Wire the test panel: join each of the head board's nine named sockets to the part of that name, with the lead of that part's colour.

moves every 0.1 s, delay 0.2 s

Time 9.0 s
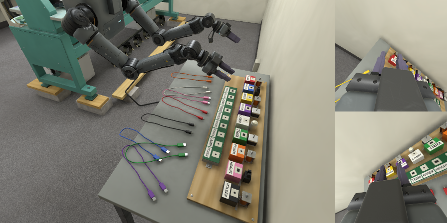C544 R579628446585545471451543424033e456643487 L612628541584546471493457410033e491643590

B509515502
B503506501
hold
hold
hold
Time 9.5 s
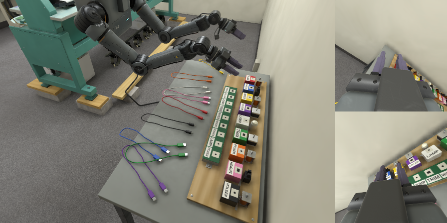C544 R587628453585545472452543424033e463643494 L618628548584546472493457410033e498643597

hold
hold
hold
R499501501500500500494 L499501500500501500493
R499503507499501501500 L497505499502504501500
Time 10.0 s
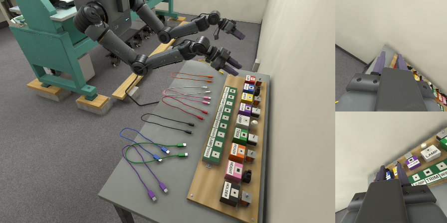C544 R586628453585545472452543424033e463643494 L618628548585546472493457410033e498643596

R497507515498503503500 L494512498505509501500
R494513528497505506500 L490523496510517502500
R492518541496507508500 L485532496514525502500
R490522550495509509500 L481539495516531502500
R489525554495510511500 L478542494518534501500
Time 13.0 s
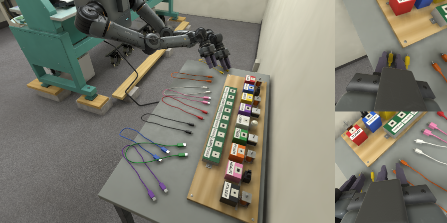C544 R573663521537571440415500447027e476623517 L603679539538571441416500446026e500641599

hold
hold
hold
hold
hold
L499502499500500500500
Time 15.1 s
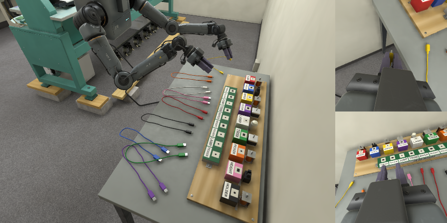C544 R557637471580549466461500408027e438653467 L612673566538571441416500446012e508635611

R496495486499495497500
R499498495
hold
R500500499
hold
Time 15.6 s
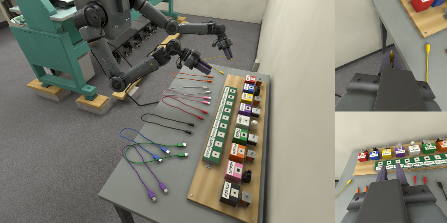C544 R555634464585545473469500405027e433660476 L612673565538571441416500446012e508635611

hold
L500500498
L499500493 B500502503
R500500500 L497500486500501500500 B501505506
L496500482500502500500 B502507509
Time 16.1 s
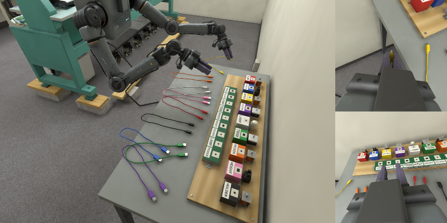C544 R555634464585545473469500405027e433660476 L612673565539571441416500445012e508635611

L496500477500503500500 B502510511
L495500470500503500500 B502512513
L493500467500503500500 B502513515
L492500466500503500500 B502513517
L492500464500504500500 B503514517
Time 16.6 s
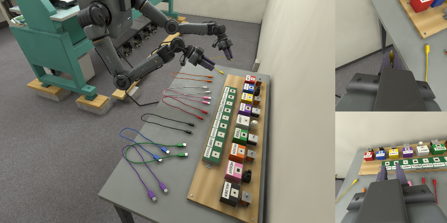C544 R562634476586545476474500404027e440660482 L612673564538571441416500446012e508634614

L493499464500504500500 B503514516
L494499465500503500500e497498483 B503513515
L493500468500503500500 B502512515
L493501472 B502511513
L495500478500502500500 B501509510
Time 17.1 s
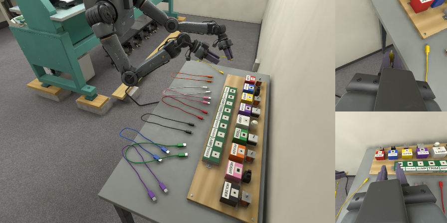C544 R571634492587545482480500402027e449660491 L612673564538571440416500446012e508633618

L497500484 B501507507
L498499490 B501504505
L499500495
hold
hold
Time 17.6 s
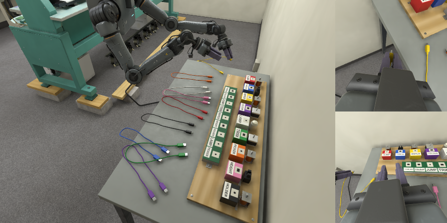C544 R574634500588545484482500402027e452660495 L612673565538571441416500445012e508632620

L500500501
hold
hold
hold
hold
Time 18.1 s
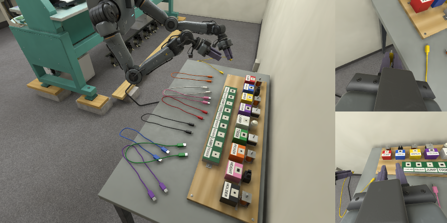C544 R574634499588545484482500402027e452660495 L612673564538571441416500445012e508632620

R501501501500501500500 L500500501
R502503505500503501500 L500500502
R506508513501507503500 L500500503
R510515521502512505500 L500499502
R512520524502516506500 L501499501
R511521525502517507500
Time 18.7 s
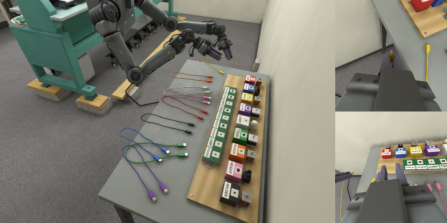C544 R577638505583549476472501404027e459652484 L612673565538571441416500445012e508632621

R511523528503518507500
R513527534504520508500
R514528537505522508500
R515526539506522507500
R514525535506521506500
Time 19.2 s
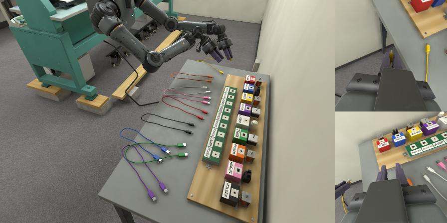C544 R584652521562562451438500422027e484632494 L612673565538571441416500445012e508632621

R513525528505518505500
R511523518504514504500
R509518505503508503500
R507512496
R504507494
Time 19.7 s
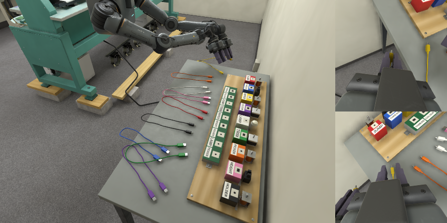C544 R591663534539570441417500445027e492624527 L612673566538571441416500445012e508632621

R502504497500500500500
hold
hold
hold
hold
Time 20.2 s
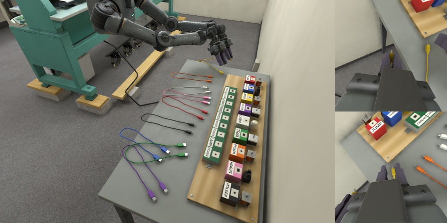C544 R592665533539571441416500445027e492624528 L612673565538571441416500445012e508632621

hold
R500506500
R499513500
R499521500
R499526500
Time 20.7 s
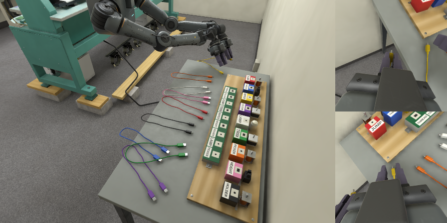C544 R592668532539571441416500445027e491625529 L612673565538571441416500445012e508632621

R499524500500501500500
R500519500
R501512500
R500507499500500500473
R500503500
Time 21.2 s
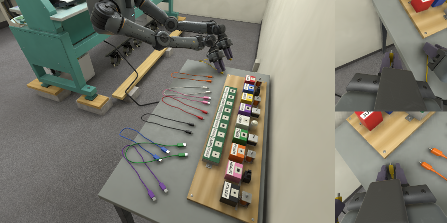C544 R592679532538571440416500446027e490625534 L612673565538571441416500445012e508632621

hold
hold
hold
hold
hold
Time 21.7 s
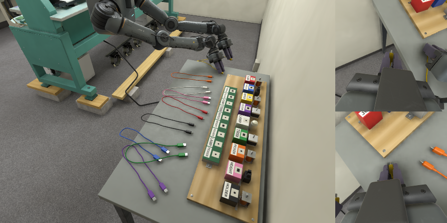C544 R592680532538570440416500446012e490625534 L612673565538571441416500445012e508632621

R499497500 L499499500
R499491499 L500497500
R500480498500499499500 L500493500499498500500
R501469497501498496500 L501488501498495501500
R498460494502497491500 L501481503495488503500
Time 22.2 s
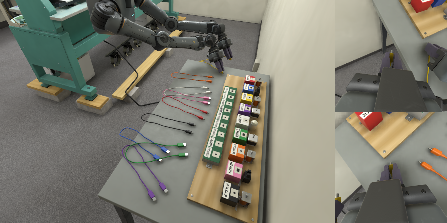C544 R592675532539570441416501445012e490626531 L612671565539571441417499444012e508633620

R495455492503496486500 L501474505491480504500
R493453490507495481500 L501467507486472505500
R491452490512494476500e487512443 L501463509483467506500
R490454491518496474500 L498463511481466506500
R489456493524498474500 L493466513480466506500
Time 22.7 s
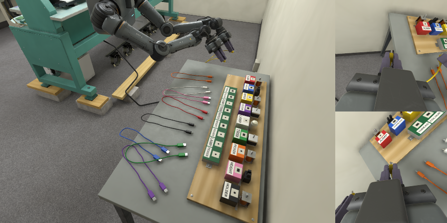C544 R589650528564561454426532441012e487632505 L613655569557563448448479417012e498642614

R489461496528499477500 L485470517479466506500
R490467495528500481500 L479473519477467506500
R492476494522501486500 L477475519476469505500
R496485495514501491500 L477476519476470504500
R499493498507500496500 L478477518477472502500
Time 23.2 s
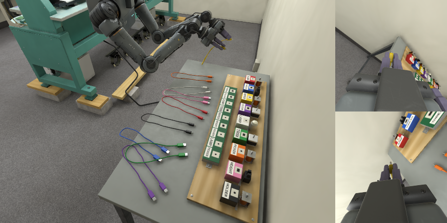C544 R583631525586548481449579467012e471650505 L604639578578552467508439421012e483653611

R500498500 L480480516479475501500
L485487512484482500500
L492492507491490500500
L497496503496495500500
hold
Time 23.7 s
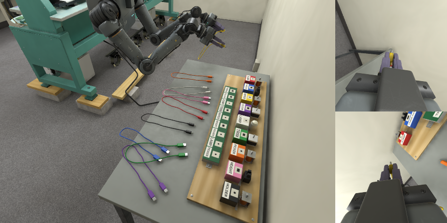C544 R583629525587546484452583472012e468653508 L594629586587545483534417456012e481657620

hold
hold
hold
hold
hold
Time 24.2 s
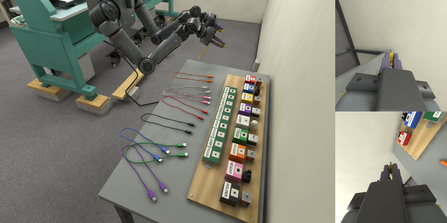C544 R583629525587546484452583472012e468653508 L594629586588545484535417457012e481657620

hold
hold
hold
hold
hold
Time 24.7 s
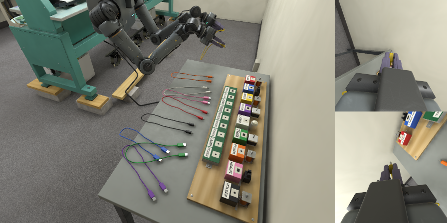C544 R583629525587546484452583472012e468653508 L594629586588545484535417457012e481657620

hold
hold
hold
hold
B499495493
B498483477
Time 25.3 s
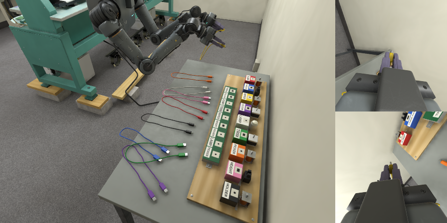C544 R583629525587546484452583472012e468653508 L594629586588545484535417457012e481657620

B496471460
B495464450
B495464450
B496471460
B497484478
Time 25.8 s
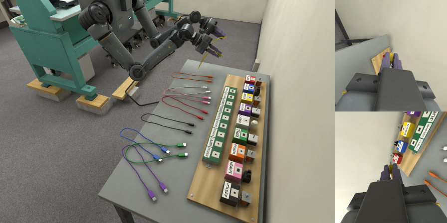C544 R567629486584546471448583479012e452653487 L588629545584545471528417453012e481657596

B499492489
B501487481
B502475463
B502466451
R497499492 B501464449
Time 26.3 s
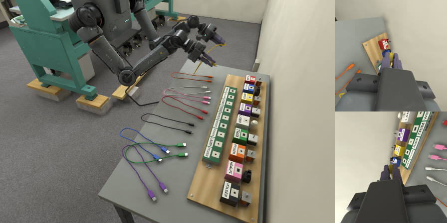C544 R556629464581546463446583485012e441652474 L582629521581545463523417449012e480657580

B501471459
B501484477
B501492488
B503488482
B506476465
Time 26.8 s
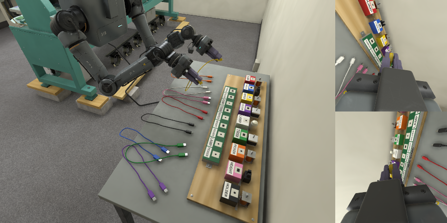C544 R537629432576546453445583492012e424653459 L570629485576545453517417447012e478657559

B508466451
B508463449
B507469457
B505481473
hold
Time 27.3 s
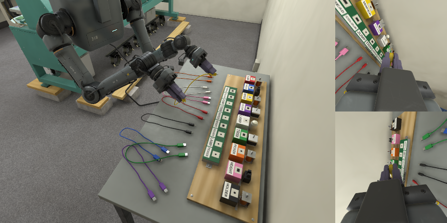C544 R511629395567546441444583500012e404653441 L552629442567545441508417445012e473657531

hold
hold
hold
hold
hold
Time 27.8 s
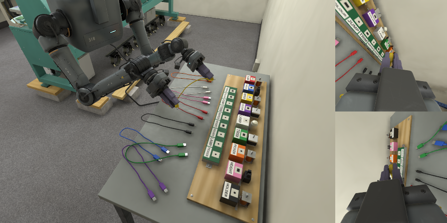C544 R509629394566546440444583502012e403652440 L551629440566545440507417445012e472657528

L501500501
hold
hold
hold
hold
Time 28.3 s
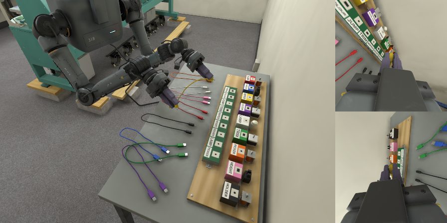C544 R508629393566546440444583502012e403653440 L550629439566545440507417445012e472657528

hold
R504501502501500499500 L505502501497497504500
R509502505502499499500 L512503503494493508500
R516503509504499498500 L521505505489486514500
R522504511506498497500 L530508507484480520500
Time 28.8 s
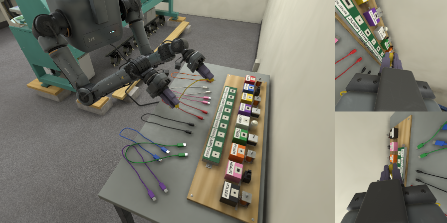C544 R510629394567546441445583503012e404653442 L553630440566546441515415450012e472656526

R527504514508498496500 L536510508480476523500e502485479
R529505516508498496500 L538512510478473524500e512485485
R530506517508498496500 L540512511477472524500e514483484
R530506516508498496500e517493517 L540511510476471524500e516480484
R529505516509498497500e513491508 L540511509476469523500e518477485
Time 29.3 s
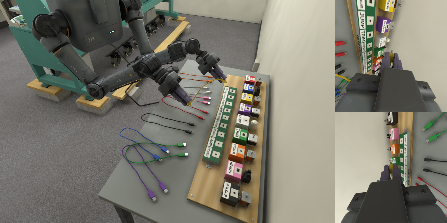C544 R525632402572549451450586513012e415650454 L573636445569556453564423502012e475648515

R529505516509497497500e512490503 L540511510476469522500e519475486
R529506516509497497500e512490502 L540511510476468520500e518471483
R529505516508498497500e513489502 L539511510476468519500e518466481
R527505515508498498500e513488501 L537512509477469518500e519464484
R523504513507498498500e512488501 L535514509480471515500e522465491
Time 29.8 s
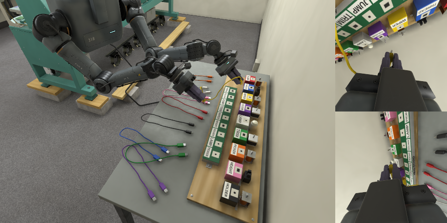C544 R542636411576552462454585525012e422644457 L595642450568565466564470570012e485632506

R517503509505499499500e508491500 L531518508486478511500
R510502506503500499500e505494499 L525522507491486507500
R504501504502499500500 L516523504495493503500
L510520503
R499501500500500500500 L505515502
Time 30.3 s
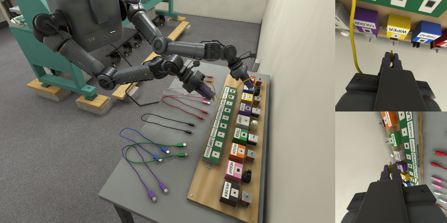C544 R550637416578554468455583532012e426640457 L610653454566571473537500593012e495619505

L502508501
L501504500
hold
hold
hold
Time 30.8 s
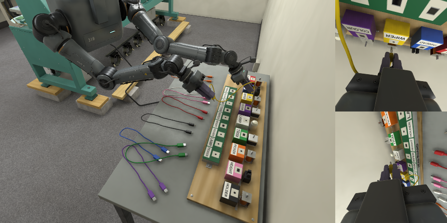C544 R550637416578554468455583532012e426640457 L611657454566570473537500593012e496620506

hold
L500503500
L500507501
L500512501
L500514501500501499500
L500512501
L499510500
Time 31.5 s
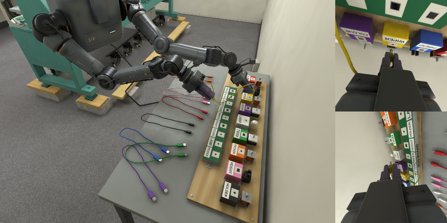C544 R550637416578554468455583532012e426640457 L611661454566570473537500593012e496622506

L500507500
L500506500
hold
hold
L499508501
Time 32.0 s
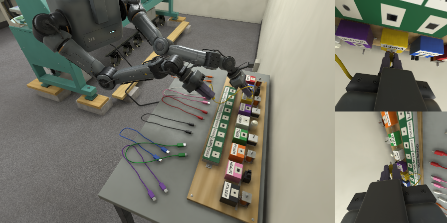C544 R550637416578554468455584532012e426640457 L611665455567569473538500592012e495623507

R500500500 L498512501500500502500
L497518501501500503500
L496523502502500504500
L495525502502500505500
L494526503
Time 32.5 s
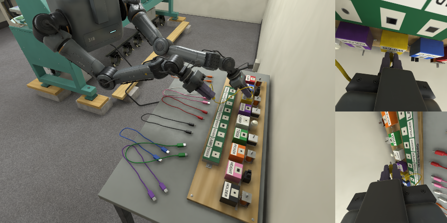C544 R550637416578554468455584532012e426640457 L611667455567569473538500592012e495623507

hold
L493527503
hold
hold
L495519502502500505500
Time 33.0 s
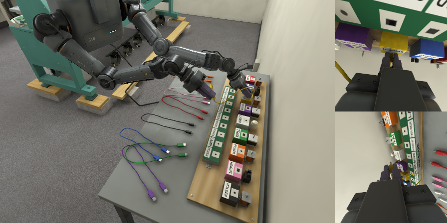C544 R550637416578554468455584532012e426640457 L612667455567569472538500592012e494624507

L497512501502500504500
L498505501501500503500
L499498500500500501500
L500497500
hold
hold
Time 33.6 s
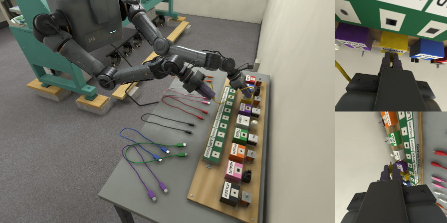C544 R550637416578554468455583532012e426640457 L612667455566570473538500592012e496622507

hold
L500497500500500500521
hold
hold
hold
hold
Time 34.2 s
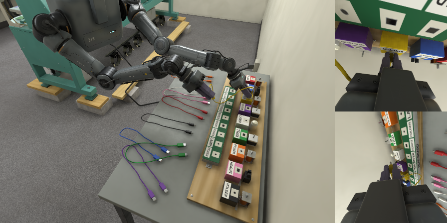C544 R550637416578554468455583532012e426640457 L612667455566570473538500592013e496622507

hold
L500501500
L500501500
L500501500
L500502500
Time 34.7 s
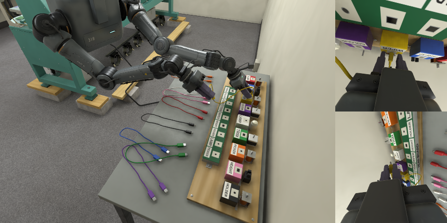C544 R550637416578554468455583532012e426640457 L612666455566570473538500592033e496622507

L499501500
L496497502
L492492503
L484485505501502499500e482516497
L475478506503505497500e475523497
